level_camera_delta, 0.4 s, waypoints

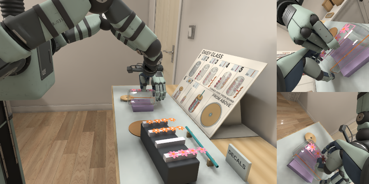R 27 262 790, -2 100 7, -13 -7 99, 10, tips 14 23 91, 15 52 91, 6 37 54, -9 36 48. L 90 293 800, 1 100 -8, -20 8 98, 57, tips 12 -4 105, 18 -77 105, 4 -71 105, -10 -70 102. Base. Camera 356, 1 32 95, 100 -3 0

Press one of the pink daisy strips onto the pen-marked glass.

R500502500500500500499t500499500i500502499m500499503r500499503 L501501500500500500485t504488500i498510500m500499500r500500500 B500500500
